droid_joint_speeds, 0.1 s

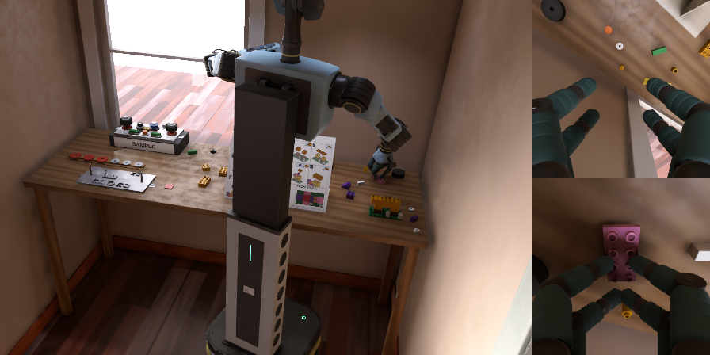R joints 40 27 -54 54 57 -61 -122, 550 -236 835, 13 15 -98, -75 66 0, 14, tips 19 -14 130, 19 15 131, -19 6 127, -19 -5 128. L joints 65 49 -62 110 77 -104 18, 449 200 1123, 0 0 -100, -79 61 0, 47, tips 19 31 131, 19 -32 131, -19 -31 131, -19 31 131. Torso joints 864. Base. Camera -1383 -671 1904, 77 39 -50, 48 -88 5

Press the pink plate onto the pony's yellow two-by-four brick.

[-0.07, 0.30, 0.17, 0.71, -0.28, -0.34, 1.40, 1.00, 0.000, 0.021, -0.010, 0.000, -0.030, -0.020, 0.000, -0.021, -0.021, 0.000, 0.021, -0.021, 0.00, 0.00, 0.00, -0.01, 0.00, 0.00, 0.00, 0.58, 0.000, 0.000, 0.000, 0.000, 0.000, 0.000, 0.000, 0.000, 0.000, 0.000, 0.000, 0.000, 0.000, 0.000, 0.000, 0.00]
